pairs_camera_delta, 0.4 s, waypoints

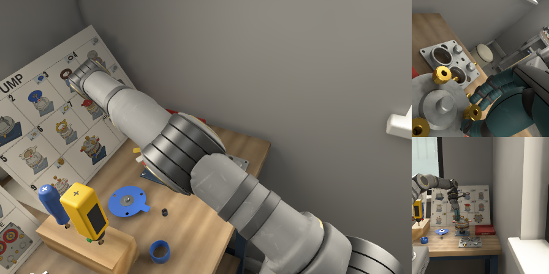R -112 31 739, 4 72 69, 97 15 -21, 21, tips 13 22 104, 20 56 105, 5 57 105. Base. Camera 638, -3 -72 -69

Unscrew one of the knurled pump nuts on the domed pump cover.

position x=+0 y=+0 z=+0 rotation rx=-0.4 ry=-0.1 rz=+0.3 grip=-7 thumb thumb_x=+0 thumb_y=+3 thumb_z=+0 index index_x=+0 index_y=-5 index_z=+0 middle middle_x=+1 middle_y=-5 middle_z=+0 | base forward=+0 left=+0 turn_left=+0.0
